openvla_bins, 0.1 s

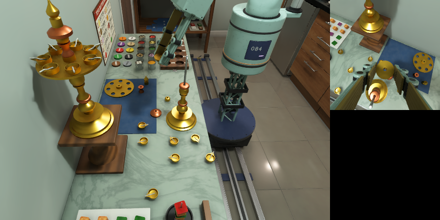R -8 -202 738, -44 73 52, -32 -67 67, 50. Camera 726, 1 -71 -70

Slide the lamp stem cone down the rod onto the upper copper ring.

141 120 122 127 127 127 58
